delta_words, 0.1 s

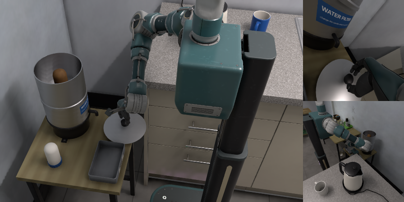R -94 1129 966, 1 100 0, -39 0 92, 31, tips 15 22 124, 24 69 126, 6 68 125, -10 43 56, -22 42 51. Base. Camera 1189, 1 72 69, 100 -2 0

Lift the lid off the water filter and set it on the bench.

R left 3 up 50 near 1 cw 1 open 23t500487500i500513500m500514500r500498506l501498505 B500500500
